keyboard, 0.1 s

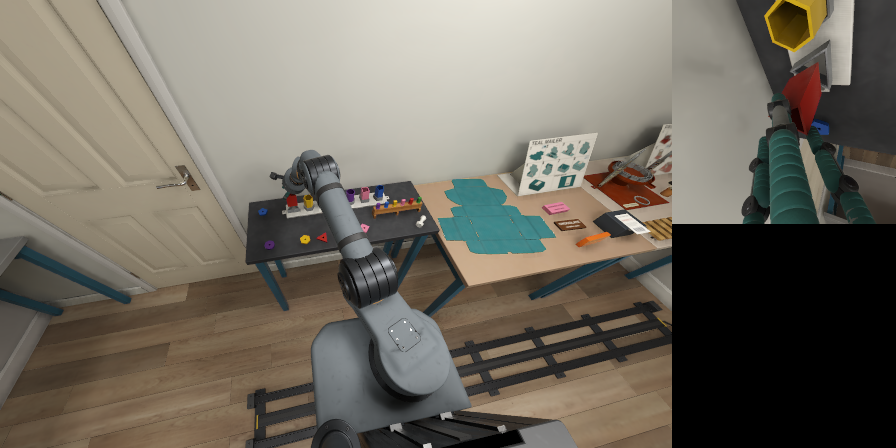R -231 755 781, -39 81 44, 53 58 -61, 49. Base. Head -9 52. Camera 884, 0 79 61, 100 0 0

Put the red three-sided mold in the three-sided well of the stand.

> f1 x10
